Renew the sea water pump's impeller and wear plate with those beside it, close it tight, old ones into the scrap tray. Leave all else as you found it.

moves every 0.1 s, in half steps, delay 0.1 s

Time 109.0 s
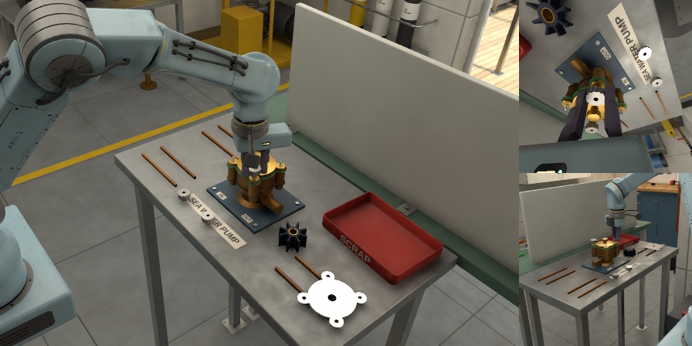C538 R499656449500600500411500454025e437575405

R508500493500400500500e515514471
R507500495500408500500
R505496496500446500500
R503494499500484500500
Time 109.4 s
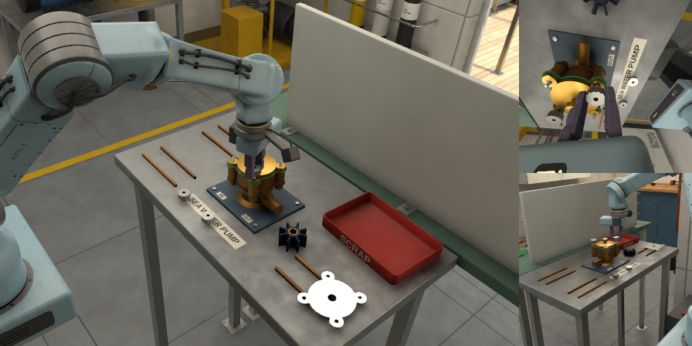C538 R500656448500600500463500407025e440577400

hold
hold
R498496499
R496478498500510500500
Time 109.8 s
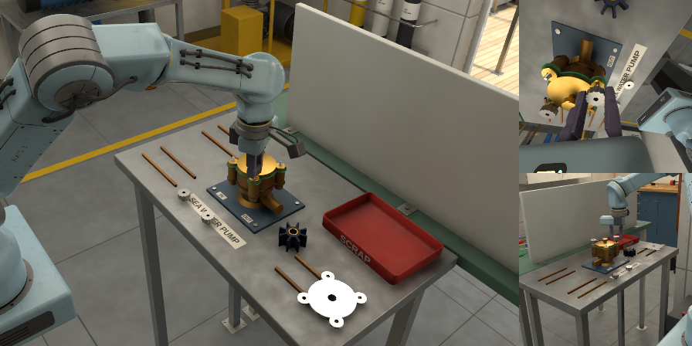C538 R500655448500600500463500407025e440577400

R495464497500526500500
R492472494500558500500
R489488490500588500500
R488498487500600500500
